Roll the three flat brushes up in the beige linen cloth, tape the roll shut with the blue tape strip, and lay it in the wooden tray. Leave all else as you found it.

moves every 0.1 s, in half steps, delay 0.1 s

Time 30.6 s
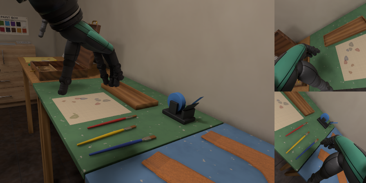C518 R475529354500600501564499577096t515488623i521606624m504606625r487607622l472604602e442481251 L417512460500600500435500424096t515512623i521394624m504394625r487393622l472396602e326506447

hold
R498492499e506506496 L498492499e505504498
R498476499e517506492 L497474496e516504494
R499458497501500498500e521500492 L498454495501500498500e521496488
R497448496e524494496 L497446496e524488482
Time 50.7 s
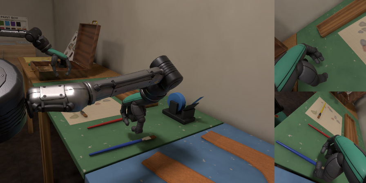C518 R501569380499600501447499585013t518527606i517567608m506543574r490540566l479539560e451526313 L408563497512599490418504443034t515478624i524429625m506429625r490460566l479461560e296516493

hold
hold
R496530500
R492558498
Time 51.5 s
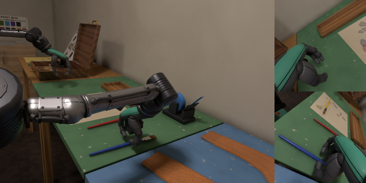C518 R500580380500600500447500585013t518527606i517567608m506543574r490540566l479539560e449529314 L408563497512599490418504443034t515478624i524429625m506429625r490460566l479461560e296516493

R499518502
R500506500
hold
hold
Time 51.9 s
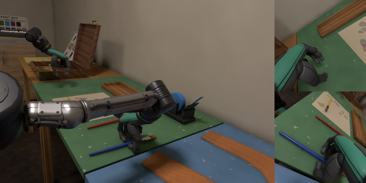C518 R500584380500600500447500585013t518527606i517566607m506543574r490540566l479539560e449530314 L408563497512599490418504443034t515478624i524429625m506429625r490460566l479461560e296516493

Rt500503500i500498501
Rt500505500i500496501
hold
Rt500503500i500496501
Rt500502500i501496501
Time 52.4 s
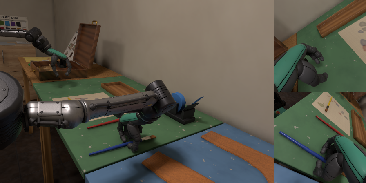C518 R500584380500600501447499585008t518531606i518563607m507543574r490540566l479539560e449530314 L408563498512599490418504443034t515478624i524429625m506429625r490460566l479461560e296516493

Rt500502500i501496501
Rt500502500i501496500
Rt500503500i500495500
Rt500501500i500498500
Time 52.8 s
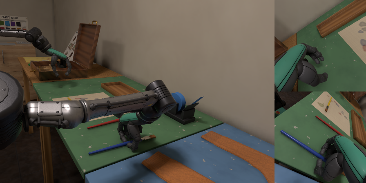C518 R500584380500600501447499585003t518534606i519560607m507543574r490540566l479539560e449530314 L408563497512599490418504443034t515478624i524429625m506429625r490460566l479461560e296516493

Rt500500499r500500499l500500499
R501504498t500502498i500498499m500500497r500500497l501500497
hold
Rt500503499i500497499m500500497r500500497l501500497
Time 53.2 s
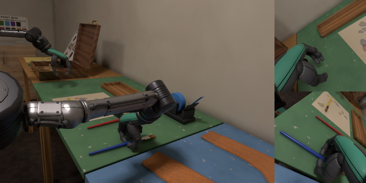C518 R500584380500600501447500585002t517534606i519558607m507543573r490540565l479539559e449530314 L408563497512599490418504443034t515478624i524429625m506429625r490460566l479461560e296516493

Rm500500497r500500497l500500497
Rt501503499m500500497r500500497
R501500498m500500497r500500497l500501498
R501492498m500500497r500501497l500501498
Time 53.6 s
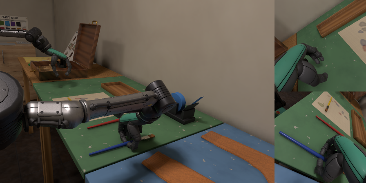C518 R500584380500600500447500585002t517534606i518558607m507543569r490540561l479539555e449530314 L408563497512599490418504443034t515478624i524429625m506429625r490460566l479461560e296516493

R498478499498502499500t500503499i500497499m500500497
R489458515497512501500
R474444532496524500500i501496499m500501498r499501499l500501499e498482475
R458452551493538501500
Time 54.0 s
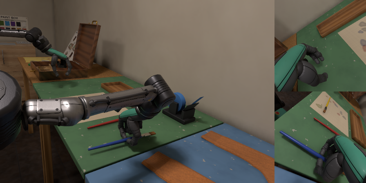C518 R499579381500600499450501587001t517535606i518558607m507543565r490541558l479540553e449529313 L408563497512599490418504443034t515478624i524429625m506429625r490460566l479461560e296516493

R444468567493548501500
R437484577493552501500
R437494579492554503500
R436500580492554503500
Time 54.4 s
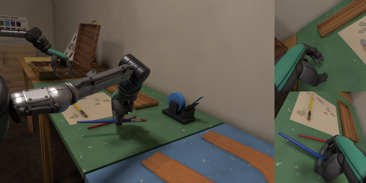C518 R488572395498600493481506598002t517534606i519557608m507544564r490542558l478541552e447528308 L408563497512599490418504443034t515478624i524429625m506429625r490460566l479461560e296516493

R436500580490554502500
R436498580490554502500
R437496579491554500500
R437498579491554500500
